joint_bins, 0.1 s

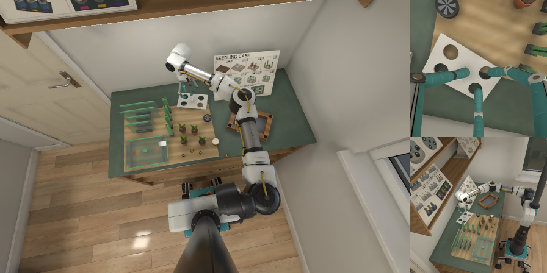R joints 94 9 -88 61 94 -95 -24, 692 -4 154, -7 2 -100, 24 97 1, 35, tips 0 -24 200, 21 12 200, -21 12 200. Torso joints 368. Base. Camera 59 -14 1028, 35 -6 -93, -17 -99 0

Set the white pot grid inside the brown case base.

126 123 127 115 127 130 120 51 128 128 128 128 128 128 128 128 128 128 128 128 128
